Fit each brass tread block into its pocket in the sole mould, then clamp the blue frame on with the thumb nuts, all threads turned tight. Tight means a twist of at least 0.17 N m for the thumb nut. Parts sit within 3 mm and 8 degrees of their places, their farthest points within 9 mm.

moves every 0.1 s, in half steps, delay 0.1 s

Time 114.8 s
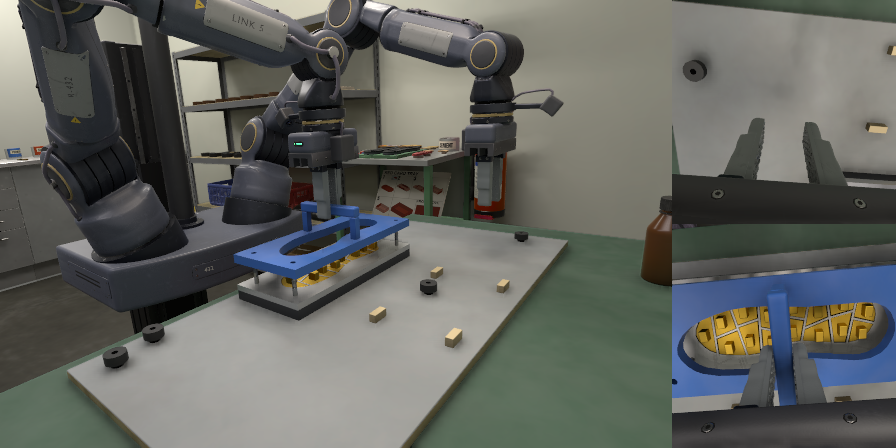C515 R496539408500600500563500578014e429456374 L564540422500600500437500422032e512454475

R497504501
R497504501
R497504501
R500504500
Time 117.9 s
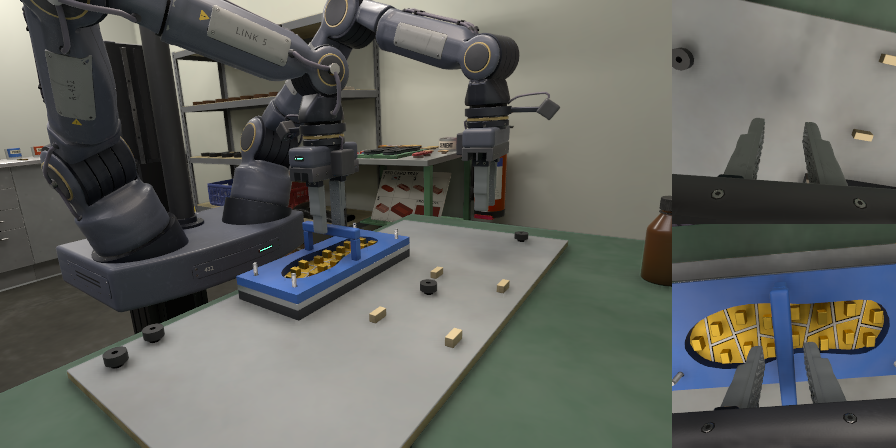C515 R496542408500600500563500578033e430457373 L560542418500600500448501415032e510454472

R416488432500512500500 L429528427500438500500
R399496420500514500500 L427528426498436499500
R391504413500516500500 L429528427498434499500
R390512412499516502500 L429530427500434500500
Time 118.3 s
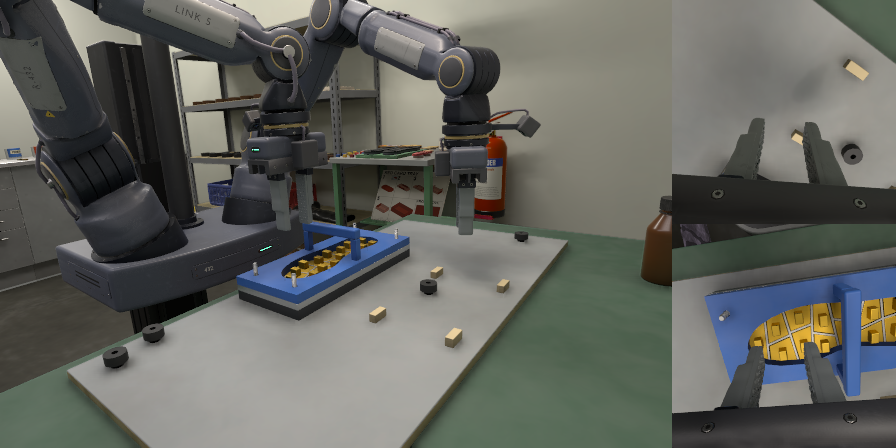C515 R481539396500600500568500573033e412451371 L547547404500600500486500401032e504456461

R393530414499516502500 L437528434500442500500
R393552414499514502500 L445528444498450499500
R394566416500514500500 L463524460498462499500
R399568420500514500500 L476520475500476500500
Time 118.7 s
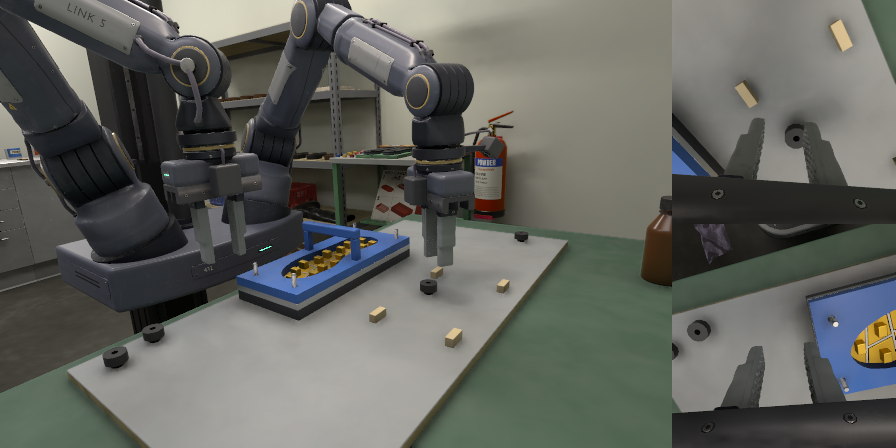C515 R459545377500600500576500565033e391446375 L534554390500600501528500404032e496460449

R420554438498512499500 L489516491500488500500
R451534462497508501500 L494510498
R478514484
hold
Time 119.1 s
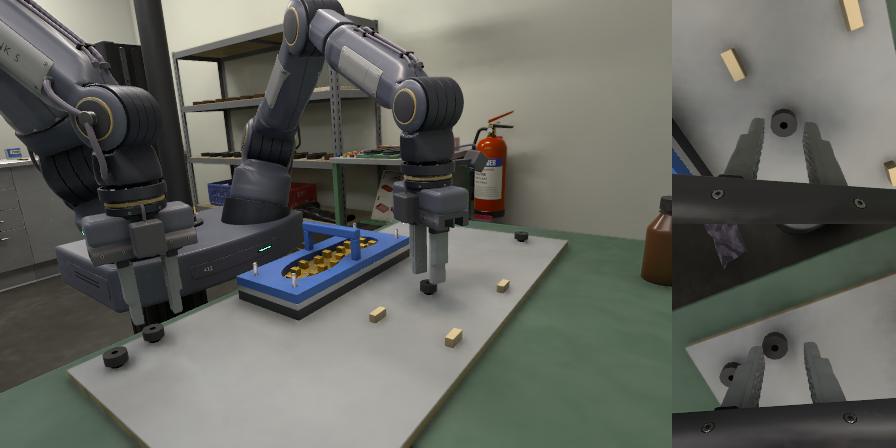C515 R442557364500600500581500559033e384446376 L530557386500600501539500408032e494463446

R499498502500500500500
hold
hold
R499512502e501512483 L500512504
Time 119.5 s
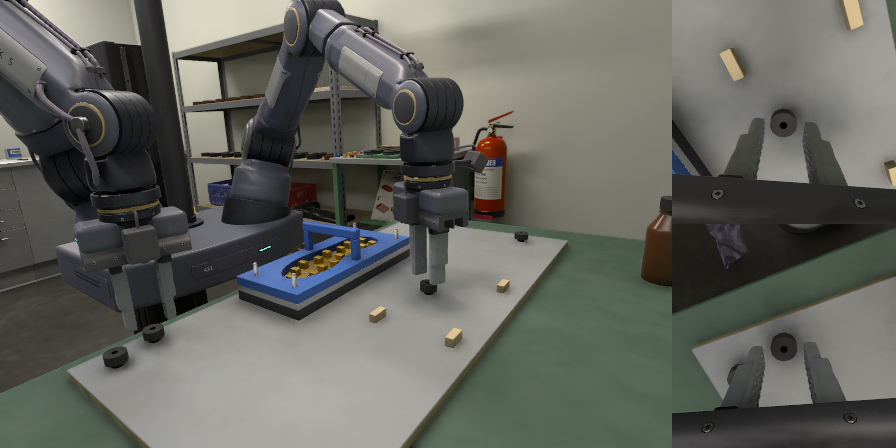C515 R441557363500600500581500558033e384447375 L530558386500600500539500408032e494463446

R499524502 L502524505
R499528502 L502528505
R501518503500500500467 L501518503499500502467
hold
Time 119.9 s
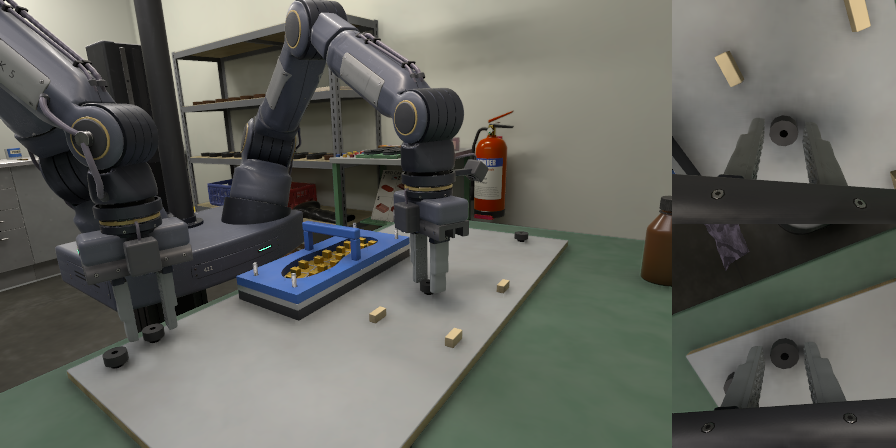C515 R441561363500600500581500558033e385449372 L531561387500600501539500408032e494464445

hold
R499498502 L499498502
hold
hold
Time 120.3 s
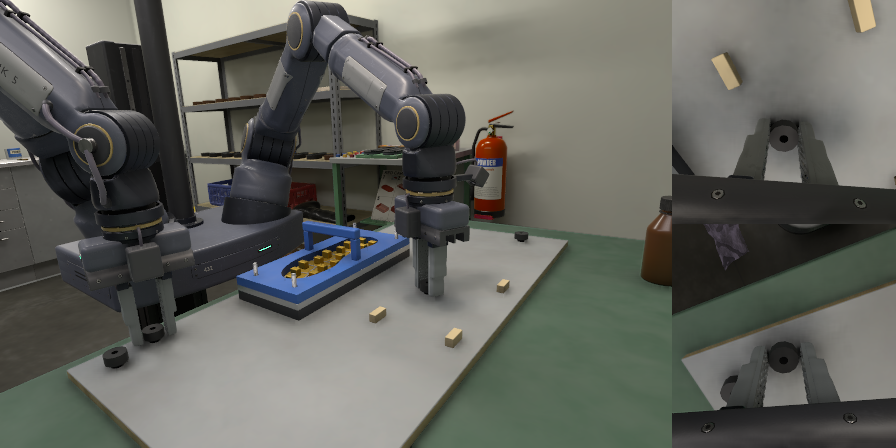C515 R441562363500600500581500558022e385450371 L531562387500600500539500408023e495465444

R499498502
R499488502 L501488503
R504474506500496500500 L500472506500496500500
R520444524500482500500 L498442521498484499500
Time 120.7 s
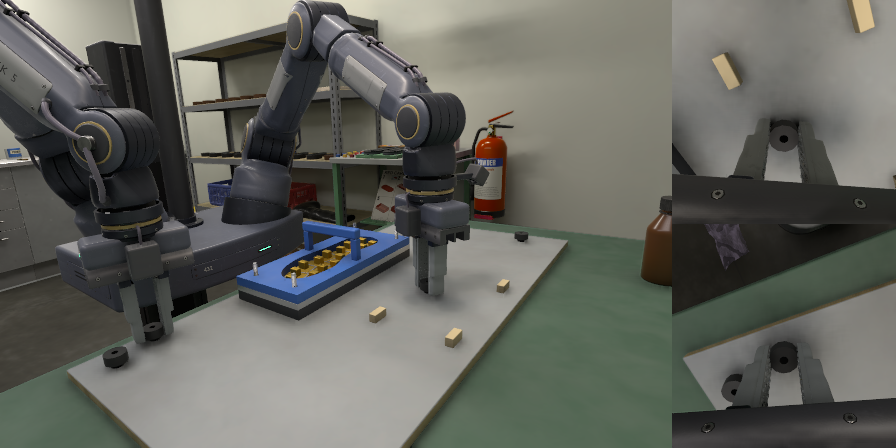C515 R441561363500600500581500558022e385449371 L531561387500600500539500408023e495464445

R542422544498464499500 L492422544500466500500
R566424569498446499500 L488424580500438500500
R583448585500432500500 L483448608500412500500
R591472593502424501500 L481472627500396500500
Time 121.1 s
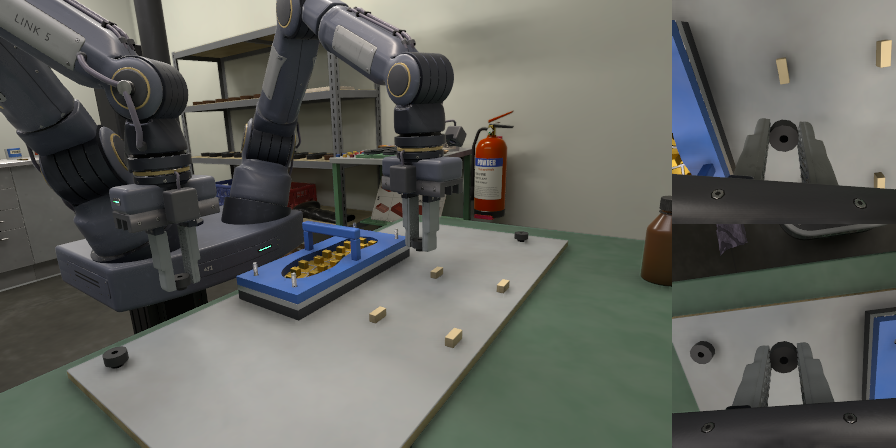C515 R451548373500600499562500579022e385445377 L529548398500600500566500425023e490454453

R586490589502428501500 L480490629502394501500
R563502566500448500500 L483502608502410501500
R540506543500466500500 L486506583502432501500
R519506521501484498500 L491506548502462501500
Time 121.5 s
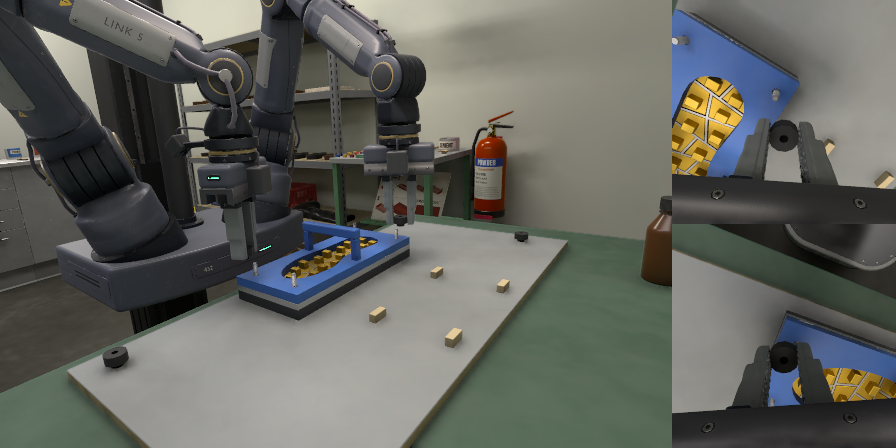C515 R467546389499600500521500598022e400451369 L525546421500600500599500484023e481441466

R505506509 L496506520500484500500
R499504502
hold
hold
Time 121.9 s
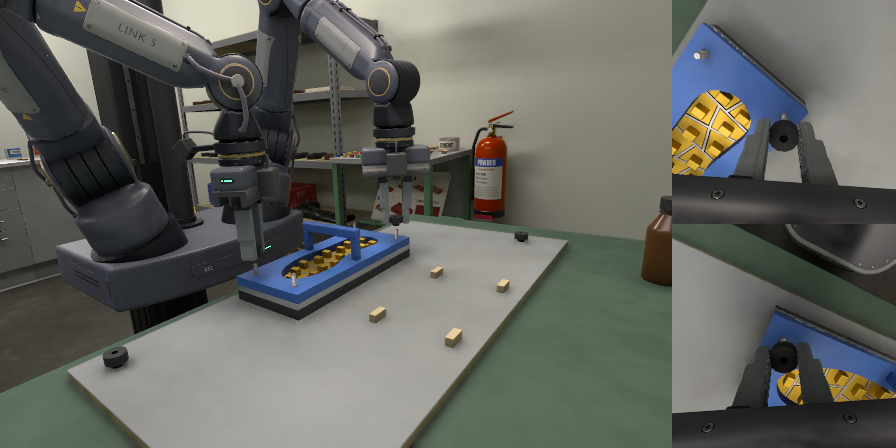C515 R469547390500600500517500599022e403452367 L525547425500600500600500496023e480440468

hold
R497504501 L499506502
R497512501 L499512502
R499518502 L499518502
R499520502 L500518500
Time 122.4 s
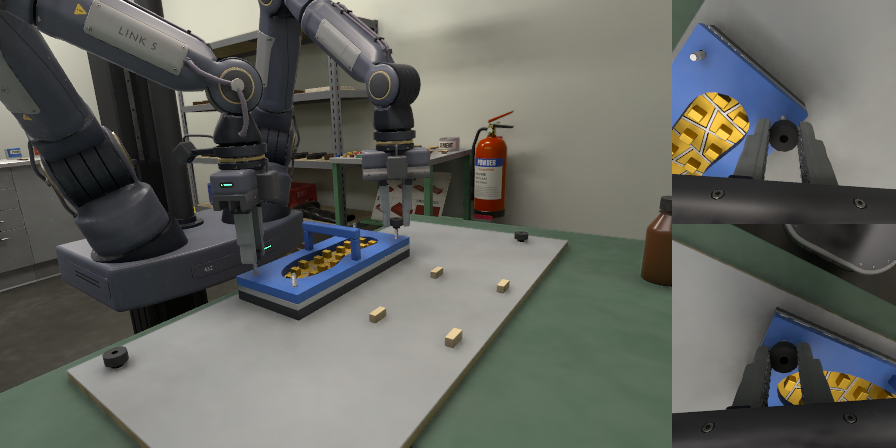C515 R468549390500600500517500599022e403453367 L525549426500600500600500495023e480440467

R499522502 L500518500
R500528500 L500516500
hold
hold
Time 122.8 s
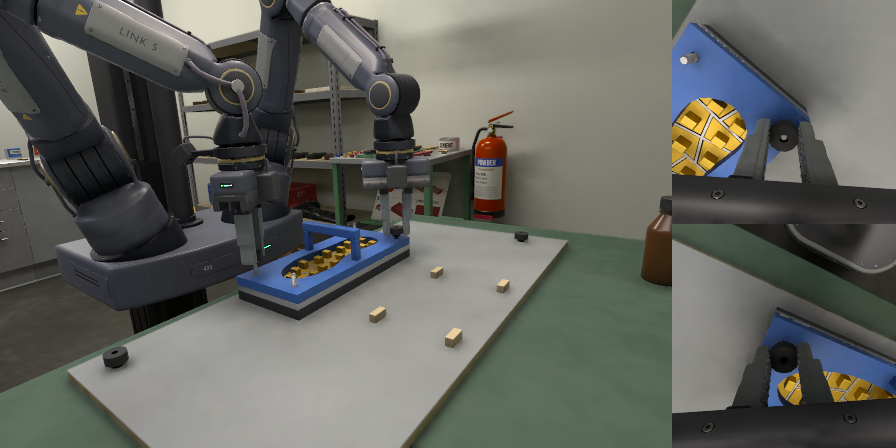C515 R468549390500600500517500599022e404453367 L525552426500600500600500495023e482442465

R499512502
R499480502
R499468502
hold
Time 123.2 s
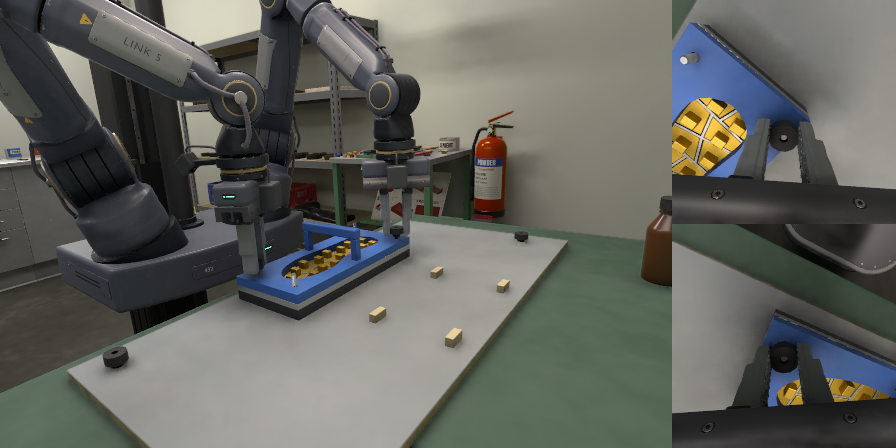C515 R469552390500600500517500599022e405454366 L525552426500600500600500495023e481442466

hold
R497490501
hold
R500504500
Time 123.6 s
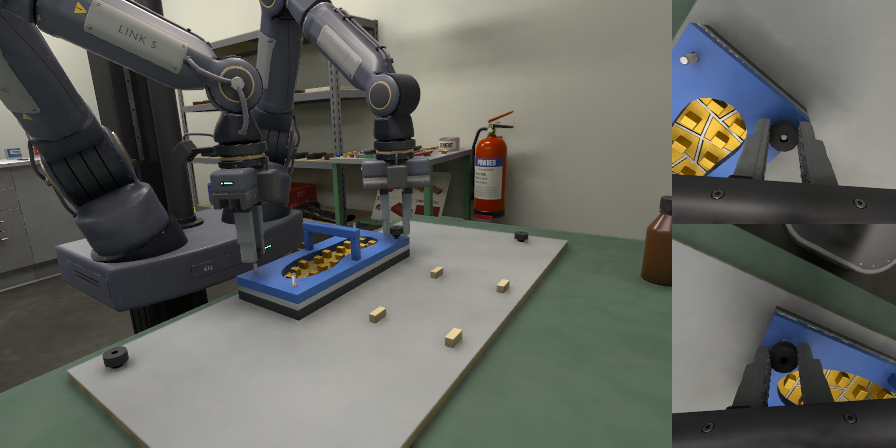C515 R468548390500600500517500599022e403452367 L525552426500600500600500495023e481442465

R502506501
R502512501
R501516503
R499516502
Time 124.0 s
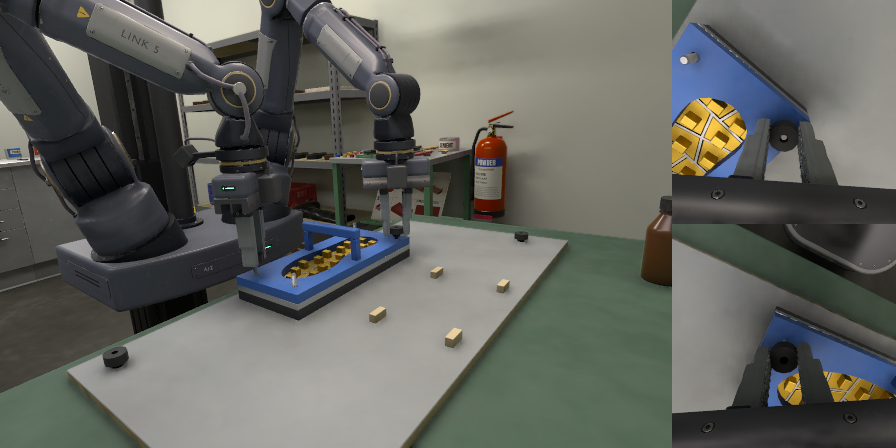C515 R469550390500600500517500599022e404453367 L525552426500600500600500495023e481442465

R499514502
hold
hold
R500502500500534500500 L499502502500534500500
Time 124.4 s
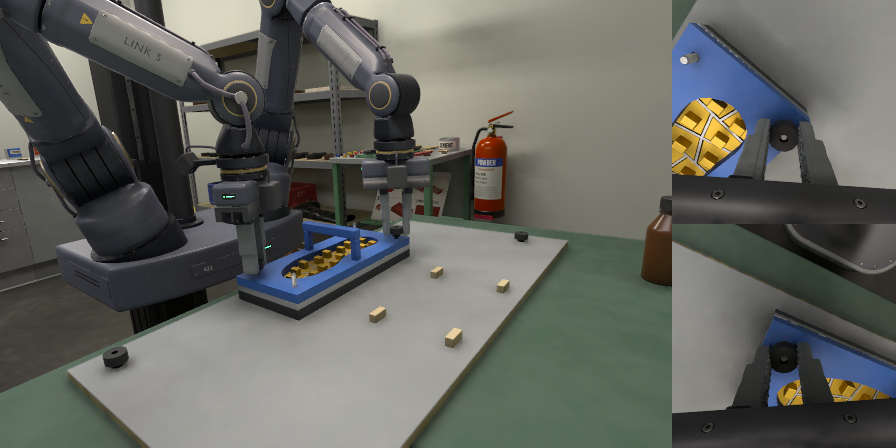C515 R469552390500600500517500599022e405454366 L525552426500600500600500495023e481442465

R499500502500570500500 L499502502500570500500
R499500502498600499500e505484519 L499502502500602500500
R499500502500616500500 L499502502500616500500
R499500502500626500500 L498502504500626500500
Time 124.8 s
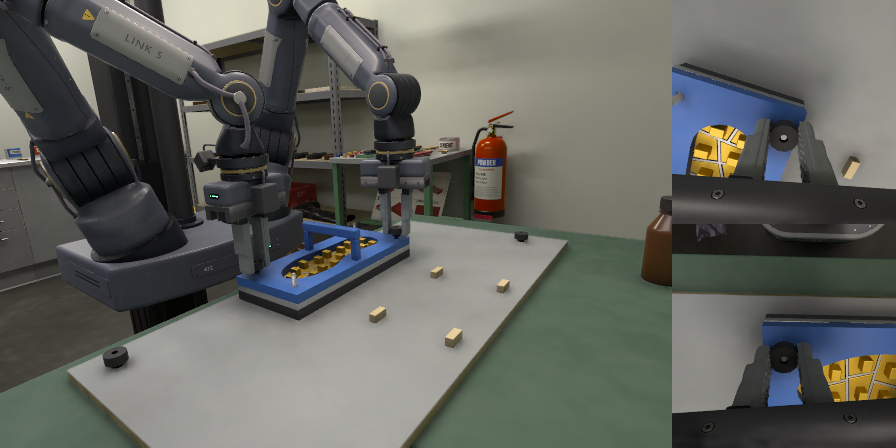C515 R469552390500600500563500578022e406452368 L525552426500600500585500447023e485441468

R499500502500624500500 L498502504500626500500
R499500502500624500500 L497502503500626500500
R499500502500626500500 L497502503500628500500
R499500502500626500500 L497502503500628500500
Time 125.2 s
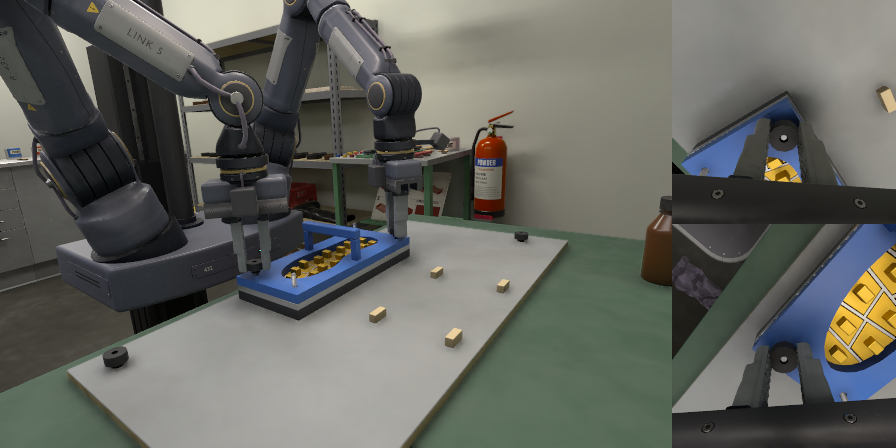C515 R469552390500600500600500500022e407448374 L525552425500600500513500401023e492442474

R499500502500622500500 L497502503500624500500
R499500502500624500500 L498502506500626500500
R502500501500626500500 L498502506500626500500
R502500501500624500500 L498502506500624500500
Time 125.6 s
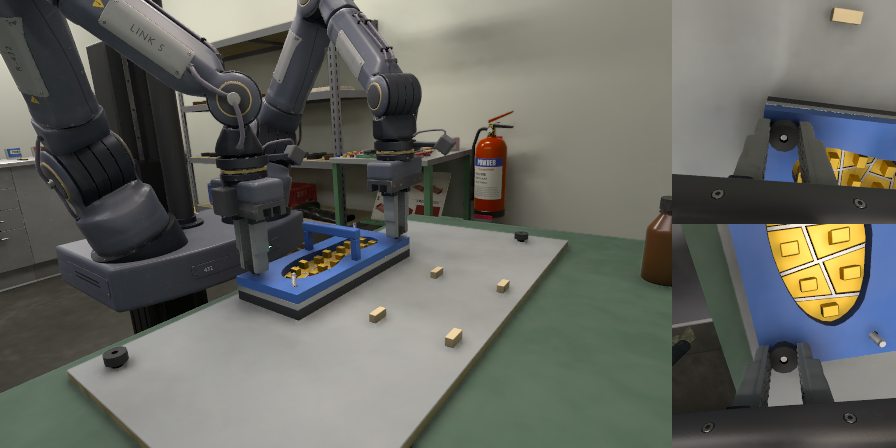C515 R468552390500600500565500424022e409444379 L525552425500600500432500427023e498443479

R502500501500624500500 L498502506500626500500
R502500501500624500500 L498502506500626500500
R502500501500624500500 L498502506500626500500
R500500500500624500500e508492517 L500502506500626500500
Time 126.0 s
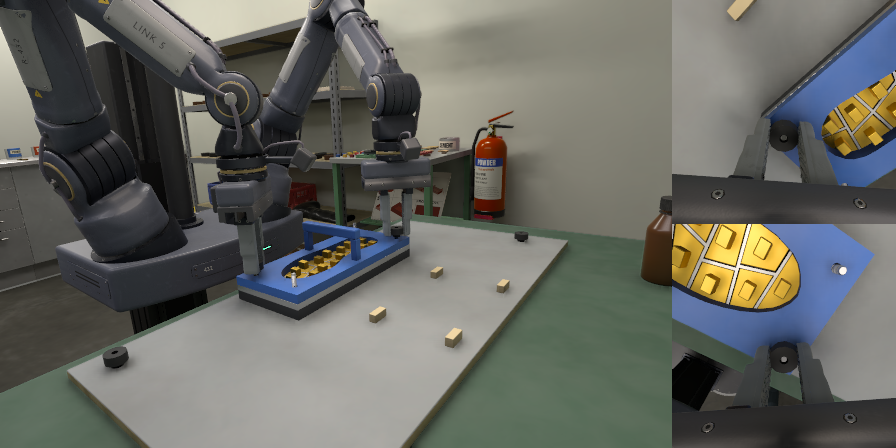C515 R468552390500600500483500402022e411441385 L525552425500600500400500505023e504445483

R500500500500626500500 L500502506500626500500
R500500500500626500500 L500502506500626500500
R500500500498626499500 L500502506500628500500
R500500500498626499500 L501502507500628500500
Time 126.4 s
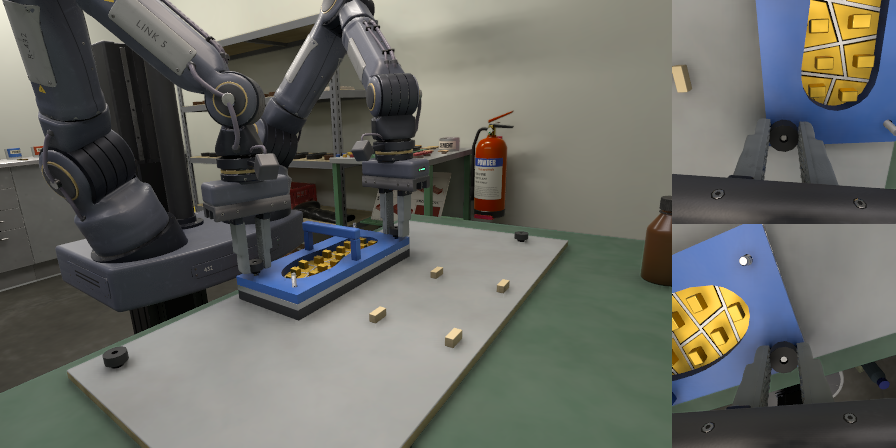C515 R468552390499600500413499450022e412439389 L524552425500600500440500580023e509448487

R500500500499626497500 L502500505500628500500
R500500500498626499500 L502500505500628500500
R500500500498626499500 L502500505500628500500
R500500500498624499500 L500500504500626500500
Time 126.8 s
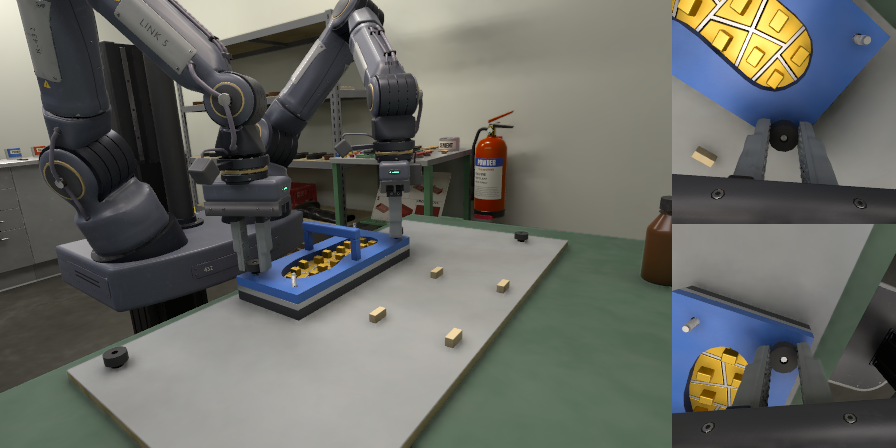C515 R469552390500600500407500536022e414437395 L524553425500600500524500597023e515452491

R500500500498620499500 L501500503500622500500
R500500500498612499500 L501500503500612500500
R500500500500590500500e508498517 L501500503500592500500
R500500500500556500500 L501500503500556500500
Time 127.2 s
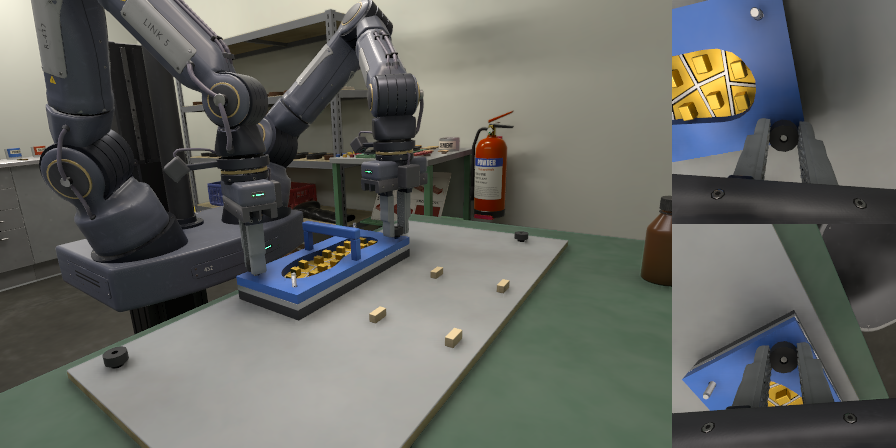C515 R469552390500600500461500592022e417436401 L525553426500600500587500550023e519456494

L501500503500522500500
hold
hold
R499498502500500500500 L499498502500500500500
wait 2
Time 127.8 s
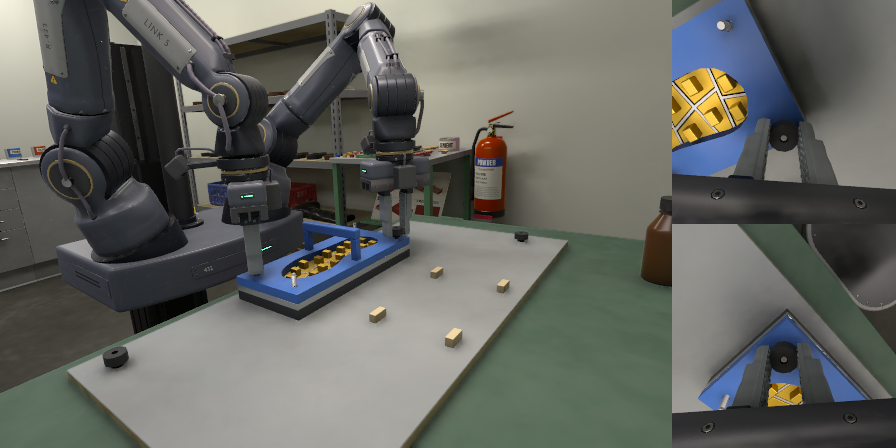C515 R469552390500600500478500598022e417436402 L525553426500600500594500534023e521457495

hold
R499498502500500500500
hold
hold
hold
R499498502500500500511 L499498502500500500510
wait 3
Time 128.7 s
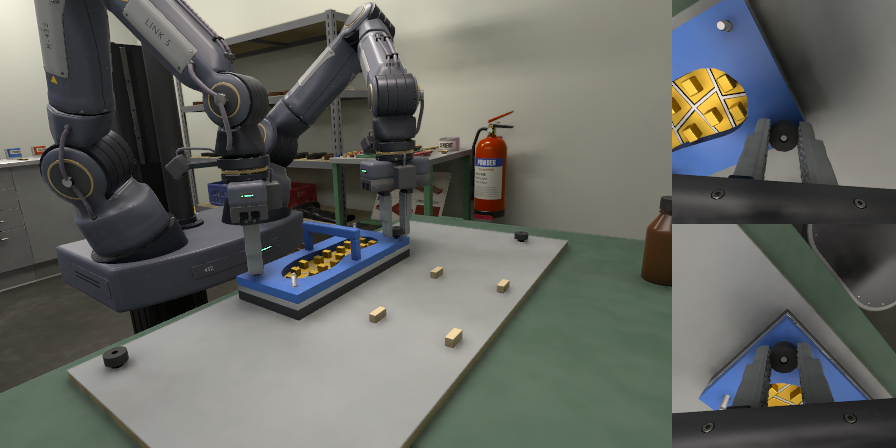C515 R469552390500600499478501598022e417436402 L525553426500600500594500534023e521457495

R497500501
hold
hold
R498500499500478500500 L498500499500478500500
R498500499500444500500 L497502501500446500500
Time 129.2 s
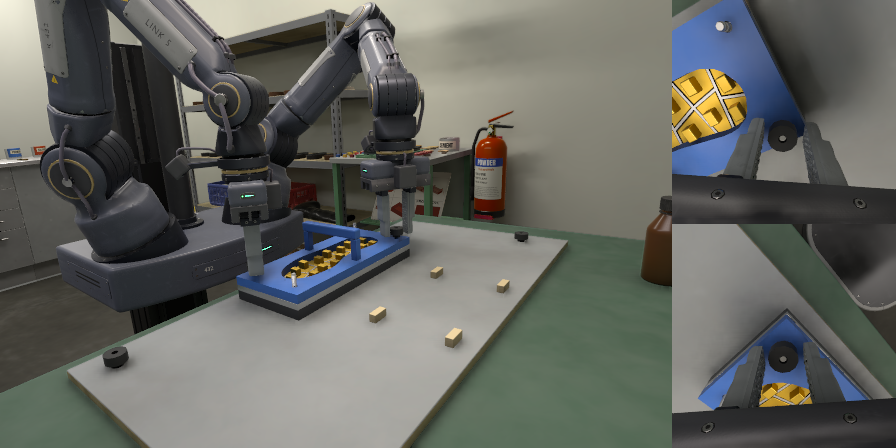C515 R469552390500600500478500598033e417436402 L525552426500600500594500534033e521457495

R498500499500412500500 L497500501501414498500
R497500501500390500500 L499500502501390498500
R497498501500380500500 L500498500500380500500
R499498502500376500500 L499498502500376500500
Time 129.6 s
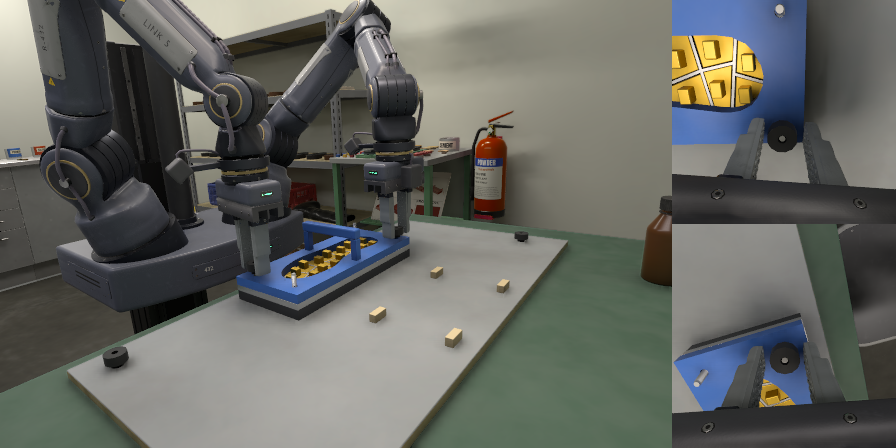C515 R469553390500600499430500571033e416437398 L525553426500600500563500578033e518454492

R499498502500376500500 L497498501500376500500
R500500500500378500500 L497500501500378500500
R498500499500376500500 L497500501500376500500
R497500501500376500500 L497498501501376498500
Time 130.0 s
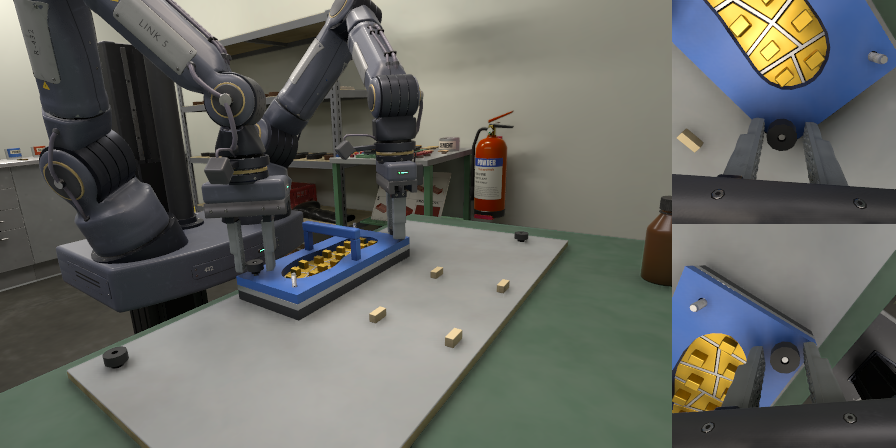C515 R469553390500600500400500492033e413438393 L525553426500600500480500598033e513450489

R497498501499374502500 L498498499501374498500
R499498502499374502500 L500498500500374500500
R500500500500374500500 L499498502500374500500
R499500502500376500500e490516467 L499498502500376500500
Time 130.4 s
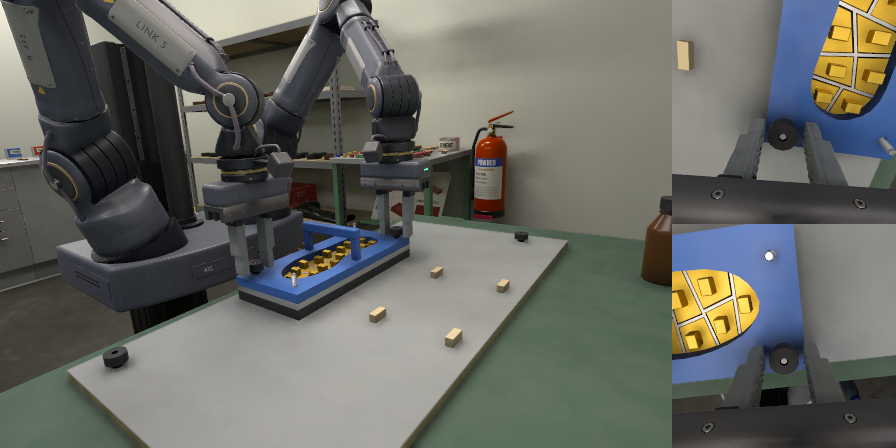C515 R469552390500600499443499418033e412440388 L525553426500600500412500547033e507447486

R497498501500376500500 L497498501500376500500
R497498501500376500500 L499500502500376500500
R499498502500376500500 L499498502500374500500
R499500502500376500500 L497500501500376500500
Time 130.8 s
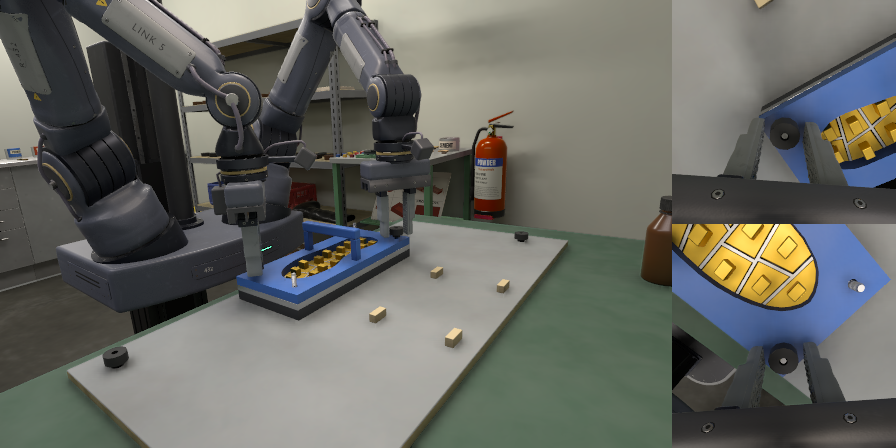C515 R469552390500600500527500404033e409443382 L525553426500600500407500462033e502444482

R499500502500374500500 L497498501500376500500
R498500499500376500500 L499500502500376500500
R500498500500374500500 L499498502500374500500
R499498502498376499500 L499498502501376498500
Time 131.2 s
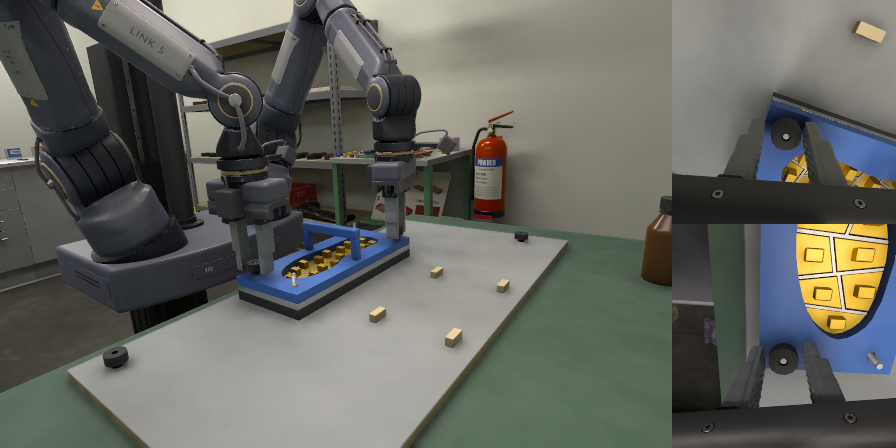C515 R469553390500600500591500459033e408446377 L525553426500600500470500404033e496443477

R499498502498376499500 L499498502501378498500
R497500501500376500500 L497500501500376500500
R499500502500376500500 L498500499498376499500
R499500502500378500500e494528467 L500498500498378499500
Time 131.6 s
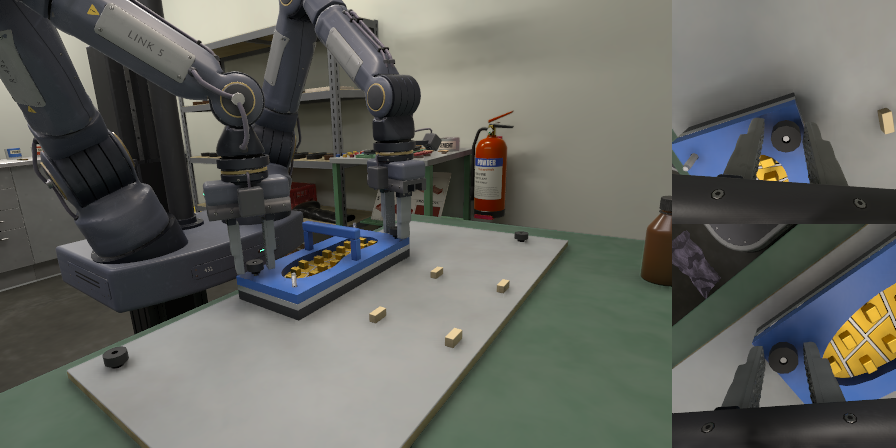C515 R469553390500600500590500545033e407449372 L525553426500600500555500416033e489442472

R499498502500384500500 L499498502500386500500
R498498499500400500467 L499498502500400500467
R499498502500430500500 L499500502500430500500
R499500502500468500500 L499500502500468500500
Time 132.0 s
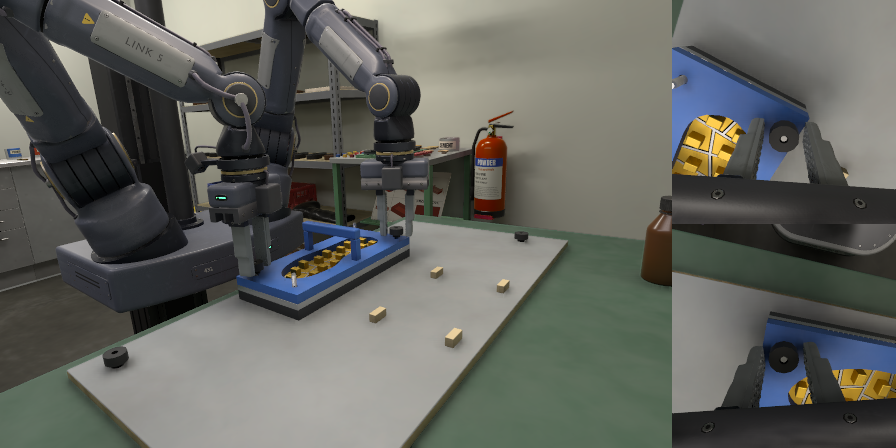C515 R469552390500600500530500595033e405454366 L525553426500600500598500481033e482442466

L499500502500492500500
L499498502
hold
hold
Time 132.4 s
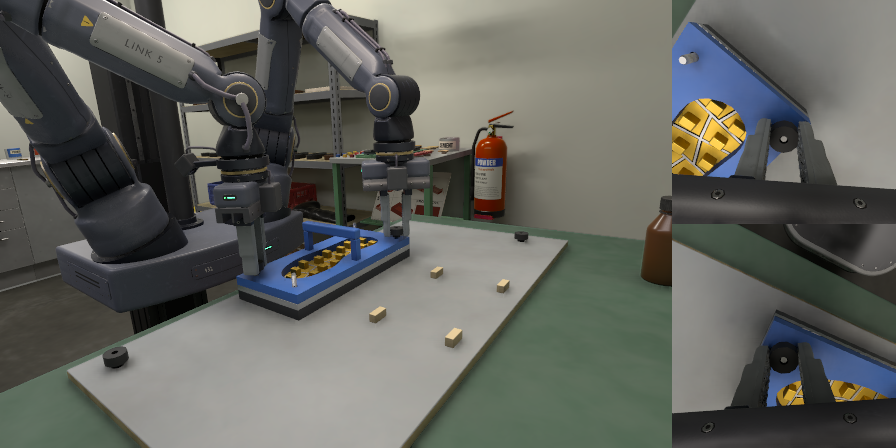C515 R469552390500600500516500599023e405455365 L525553426500600500600500496022e481442465

R499500502498522499500 L499498502500522500500
R499500502498554499500 L499498502500556500500
R499500502500586500500 L499498502500588500500
R499500502500610500500 L499498502500608500500
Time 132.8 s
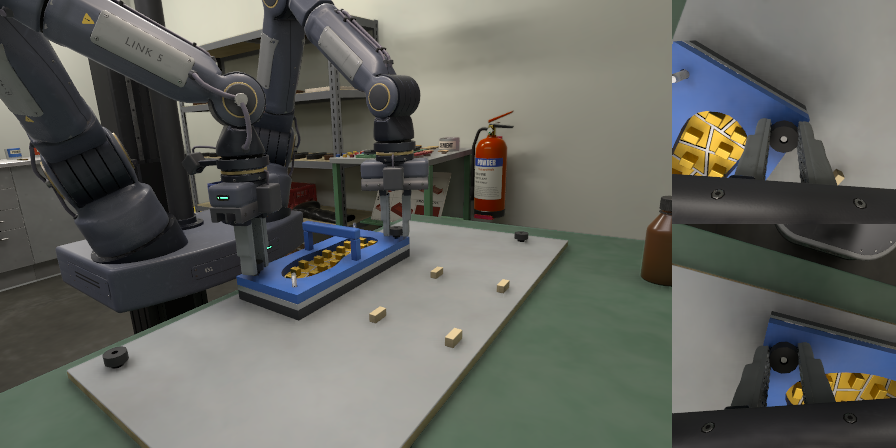C515 R469553390500600500539500592023e406454367 L525553426500600500596500471022e482442466

R499500502500622500500 L499498502500620500500
R499500502500622500500 L497498503500622500500
R499500502500622500500 L497498501500624500500
R499500502500626500500 L497498503500624500500
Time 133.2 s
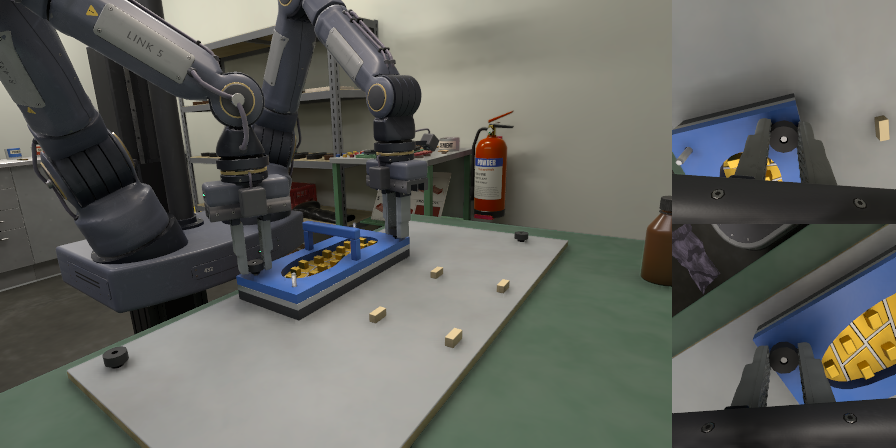C515 R469553390500600500595500532023e407449372 L525553426500600500543500410022e489442472

R499500502500628500500e509486519 L497498503500626500500
R499500502500624500500 L497498503500624500500
R499500502500626500500 L497498503500626500500
R499500502500624500500 L496498505500624500500
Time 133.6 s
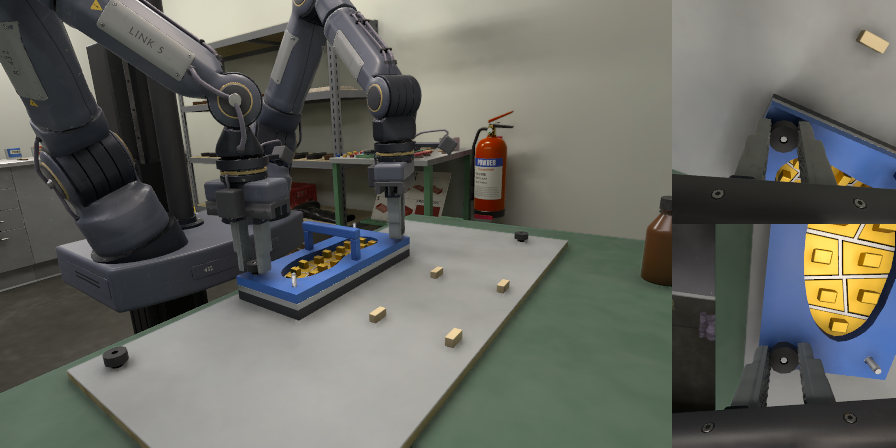C515 R468553390500600500585500447023e408445377 L525553425500600500457500410022e496443477

R499500502500624500500 L498498506500624500500
R502500501500624500500 L498498506500624500500
R502500501500624500500 L498498506500624500500
R500500500500624500500 L498498506502624501500
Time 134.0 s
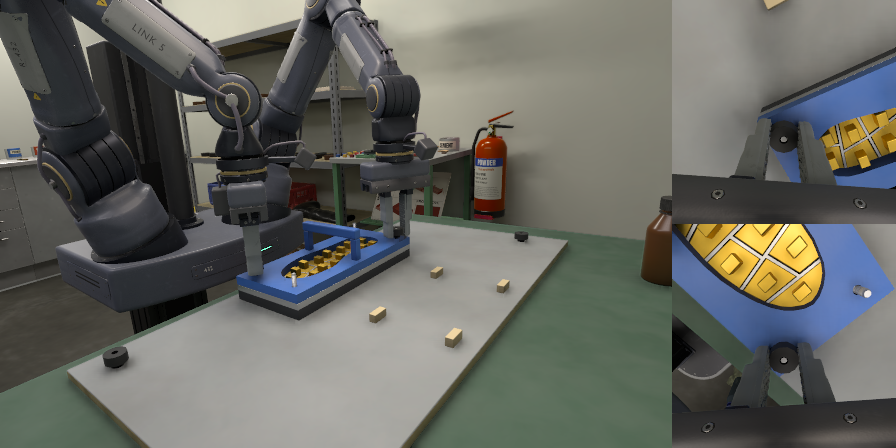C515 R468553390500600500513500401023e410442383 L525553425500600500403500475022e502444482

R500500500500624500500 L500498506502624501500
R500500500500624500500 L500498506502624501500
R500500500500624500500 L500498506502622501500
R500500500500624500500 L500498506500624500500
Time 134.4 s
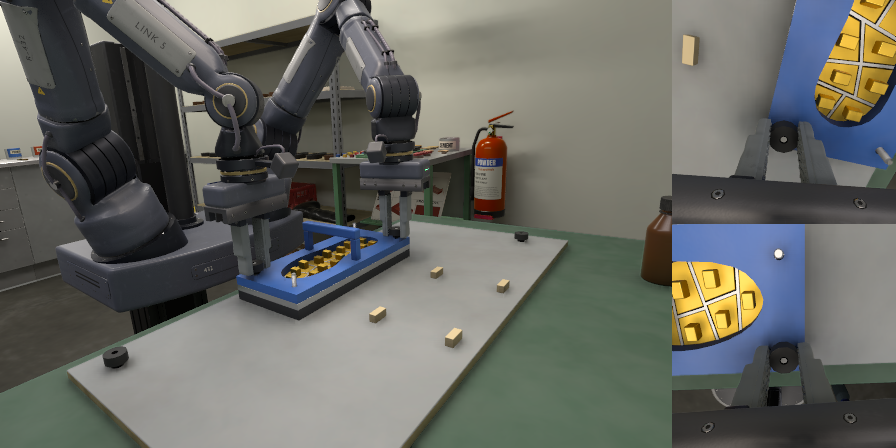C515 R468553390500600500432500426023e412440388 L524553425500600500419500559022e508447486

R500500500500626500500e509494519 L500498506500626500500
R500500500500626500500 L502498505502624501500
R500500500500624500500 L502498505501622498500
R500500500500624500500 L502498505501624498500
